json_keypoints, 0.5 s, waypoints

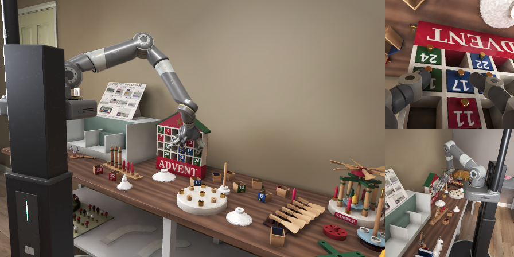R 430 -486 174, 48 5 -88, 5 100 8, 53, tips 0 -38 176, 30 123 158, 0 38 178, -30 125 157. Base. Camera -847 -867 517, 95 28 -16, 29 -95 5
{"arm": {"points": [372.2, -491.3, 278.6, 427.9, -522.0, 170.6, 431.9, -449.8, 176.5], "thumb": [0.0, -38.3, 175.7], "index": [30.3, 123.2, 158.4], "middle": [0.0, 37.6, 178.5], "ring": [-30.3, 124.7, 156.7]}, "base": [0.0, 0.0, 0.000]}

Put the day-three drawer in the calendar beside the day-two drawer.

{"arm": {"points": [370.0, -423.2, 312.6, 411.5, -460.8, 198.8, 420.7, -379.5, 204.9], "thumb": [0.0, -44.3, 175.7], "index": [30.3, 124.4, 157.4], "middle": [0.0, 41.1, 178.5], "ring": [-30.3, 124.8, 156.6]}, "base": [0.2, 0.0, -0.001]}
